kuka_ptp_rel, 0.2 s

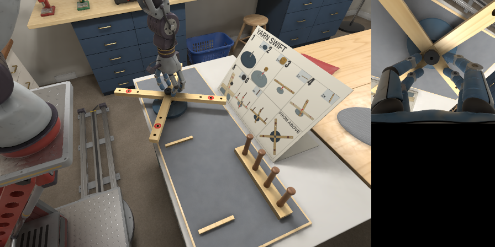R joints -19 40 120 0 20 -97, 595 153 96, 0 0 -100, -44 90 0, 44, tips 18 -30 146, 18 30 147, -18 30 147, -18 -29 146. Torso joints 591. Base. Camera 448 -479 608, 20 63 -75, 94 -35 -4

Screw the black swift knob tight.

PTP_REL {A1 -0.76, A2 -0.14, A3 0.54, A4 -0.03, A5 -0.40, A6 -21.92}
GRIP(43.3)
